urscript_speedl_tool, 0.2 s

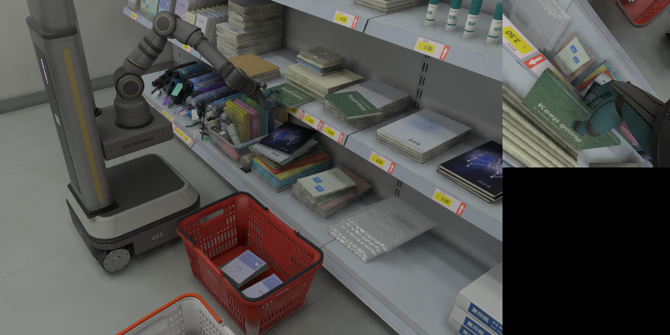R 101 762 1599, 82 7 57, -6 100 -4, 29, tips 13 18 104, 18 61 105, 4 60 105. Base. Camera 1378, 0 56 83, 100 0 0

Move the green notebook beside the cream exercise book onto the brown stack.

speedl(in_tool([0.000, 0.000, 0.000, 0.00, 0.00, 0.00]), a=5)
rq_move(188)
set_thumb([0.000, 0.005, 0.000])
set_index([0.000, -0.006, 0.000])
set_middle([0.000, -0.013, 0.000])
set_base([0.000, 0.000, 0.00])
